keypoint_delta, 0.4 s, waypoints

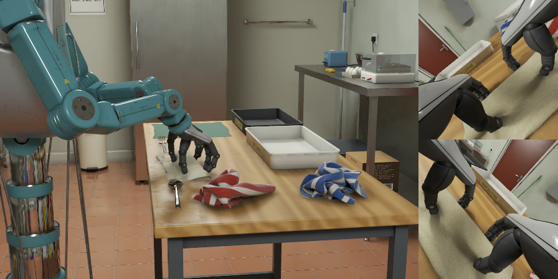R -40 422 1595, -5 99 9, 89 1 46, 52, tips 15 13 124, 21 80 125, 4 81 125. L -77 421 1716, 0 99 -11, -99 -2 -12, 46, tips 15 -16 125, 21 -76 126, 4 -77 125. Base. Camera 437, 0 21 98, 100 1 0

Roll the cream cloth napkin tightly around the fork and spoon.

R501501500508499505487500494t500506500i500492500m500494500 L500501500529500503470499496t500490499i500511499m500511500 B500500500
